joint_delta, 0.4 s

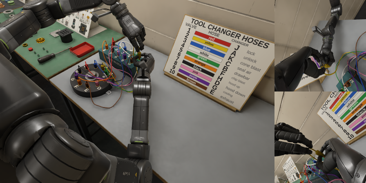R joints 24 12 -31 102 21 -25 93, 553 30 163, 31 95 -1, 95 -31 0, 4, tips 17 34 106, 18 59 108, 7 45 62, -10 43 56, -22 42 51. L joints 93 28 -78 80 111 -67 -65, 534 25 222, 33 -11 -94, 31 95 0, 26, tips 15 -26 124, 24 -67 125, 6 -67 125, -10 -40 66, -21 -39 59. Torso joints 315. Base. Camera 17 -406 645, 53 43 -73, 64 -77 0

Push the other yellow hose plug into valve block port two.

R500500500501500499500496t501508495i501493497m500499501r500499500l501500500 L471483497474487515478500t500501500i500500500m500500500r500500500l501499499 B500500500
